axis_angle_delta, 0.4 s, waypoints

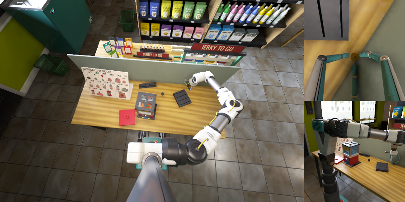R 677 -383 30, 28 -2 -96, 96 -7 28, 39, tips 0 -26 200, 23 13 200, -22 13 199. Base. Camera 59 -8 1126, 36 2 -93, 3 -100 -1

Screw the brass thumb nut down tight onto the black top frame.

position: 0.2 0.0 -1.2; rotation: 0.22 -0.15 0.96 0.1; gripper: 3.9; thumb: 0.0 0.1 0.1; index: 0.0 0.0 0.0; middle: 0.0 0.0 0.0
base: 0.0 0.0 0.0
